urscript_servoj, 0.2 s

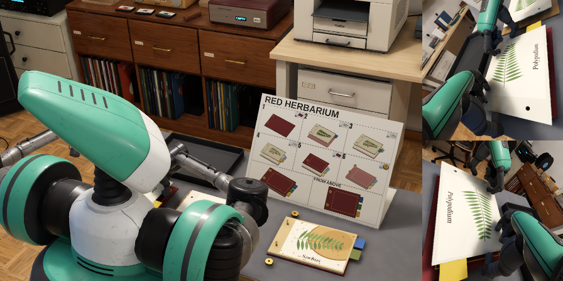R joints 77 -7 -89 60 61 -44 16, 517 236 18, 2 5 -100, 56 83 5, 30, tips 15 16 107, 16 78 108, 6 44 74, -10 40 66, -22 39 59. L joints 46 71 -47 79 111 -59 -63, 514 403 25, 2 -2 -100, -59 80 -3, 30, tips 16 -16 107, 16 -78 108, 6 -43 74, -10 -40 66, -22 -39 59. Torso joints 237. Base. Camera -608 -613 1131, 72 42 -56, 46 -88 -7
servoj([1.3519, -0.1183, -1.5451, 1.0431, 1.0659, -0.7749, 0.2786]) # right
rq_move(175) # right
set_thumb([0.015, 0.016, 0.107]) # right
set_index([0.016, 0.078, 0.108]) # right
set_middle([0.006, 0.044, 0.074]) # right
set_ring([-0.010, 0.040, 0.066]) # right
set_little([-0.022, 0.039, 0.059]) # right
servoj([0.8087, 1.2405, -0.8221, 1.3817, 1.9382, -1.0234, -1.0963]) # left
rq_move(176) # left
set_thumb([0.016, -0.016, 0.107]) # left
set_index([0.016, -0.078, 0.108]) # left
set_middle([0.006, -0.043, 0.074]) # left
set_ring([-0.010, -0.040, 0.066]) # left
set_little([-0.022, -0.039, 0.059]) # left
set_torso([0.237])
set_base([0.000, 0.000, 0.0000])

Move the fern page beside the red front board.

servoj([1.3531, -0.1348, -1.5451, 1.0363, 1.0584, -0.7744, 0.2993]) # right
rq_move(215) # right
set_thumb([0.019, 0.018, 0.104]) # right
set_index([0.016, 0.077, 0.108]) # right
set_middle([0.006, 0.044, 0.075]) # right
set_little([-0.021, 0.039, 0.060]) # right
servoj([0.7999, 1.2450, -0.8244, 1.4076, 1.9386, -0.9989, -1.0740]) # left
rq_move(215) # left
set_thumb([0.020, -0.018, 0.103]) # left
set_little([-0.021, -0.039, 0.059]) # left
set_base([0.000, 0.000, 0.0001])
